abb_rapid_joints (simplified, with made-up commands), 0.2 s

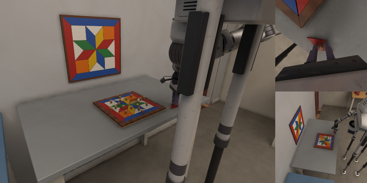R joints 110 104 -119 135 -101 60 -34, 443 -247 28, 0 -1 -100, 86 -51 0, 26. Torso joints 646. Base. Camera -80 493 449, 70 -60 -38, -64 -77 3
MoveAbsJ [109.5,104.5,-119.1,135.3,-100.8,59.8,-34.5], v10, fine, tool0;
g_MoveTo 26.1;
Set_torso [646.0];
Set_base [0.0,0.0,0.0];

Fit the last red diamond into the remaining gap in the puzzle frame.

g_MoveTo 0.1;
